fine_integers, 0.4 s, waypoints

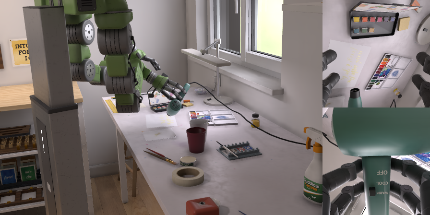R 507 47 153, 63 -54 -56, 27 82 -50, 29, tips 18 -22 146, 18 23 146, -18 23 146, -18 -22 146. L 517 381 208, 43 -27 -86, 89 -3 45, 109, tips 19 63 147, 18 -62 147, -18 -63 146, -18 63 147. Base. Camera -527 -1574 649, 48 84 -27, 86 -51 -5
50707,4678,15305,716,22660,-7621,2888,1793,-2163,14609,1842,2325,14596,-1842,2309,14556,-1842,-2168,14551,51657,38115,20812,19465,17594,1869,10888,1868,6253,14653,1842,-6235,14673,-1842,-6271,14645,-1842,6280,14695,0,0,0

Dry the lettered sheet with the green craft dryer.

50030,3331,15412,694,22661,-7627,1424,1841,947,13101,1942,-2377,11794,-1742,-2393,11654,-1742,2411,11563,51656,38216,20816,19466,17594,1877,10903,1863,6268,14649,1842,-6269,14666,-1842,-6255,14625,-1842,6311,14689,-18,-21,3
